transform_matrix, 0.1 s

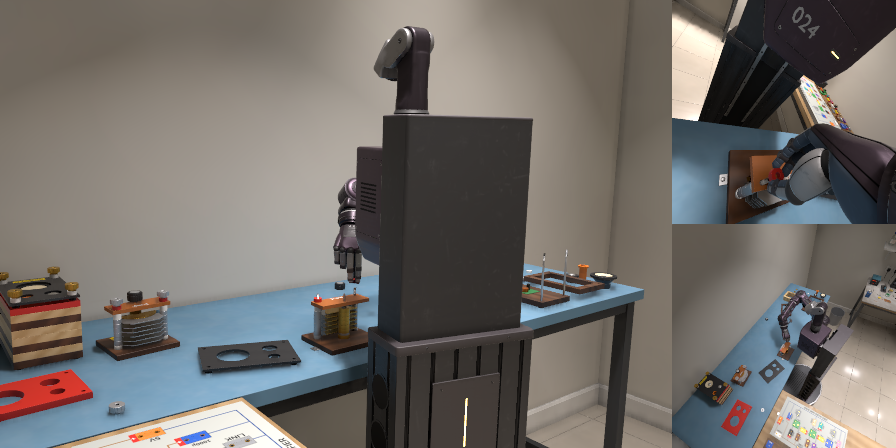R 255 15 135, 0 0 -100, -88 48 0, 11, tips 12 25 105, 20 49 105, 5 48 105, -8 33 49, -17 30 49. Base. Camera -959 564 455, 91 -38 -15, -38 -92 1
matrix: -0.477 -0.879 0.002 0.255 -0.879 0.477 -0.002 0.015 0.000 -0.003 -1.000 0.135; gripper: 0.011; thumb: 0.012 0.025 0.105; index: 0.020 0.049 0.105; middle: 0.005 0.048 0.105; ring: -0.008 0.033 0.049; little: -0.017 0.030 0.049
base: 0.000 0.000 0.000

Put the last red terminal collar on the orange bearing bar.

matrix: -0.476 -0.879 -0.006 0.255 -0.879 0.476 -0.010 0.014 0.012 0.000 -1.000 0.126; gripper: 0.000; thumb: 0.013 0.035 0.103; index: 0.019 0.044 0.103; middle: 0.005 0.044 0.103; ring: -0.008 0.033 0.050; little: -0.016 0.030 0.049
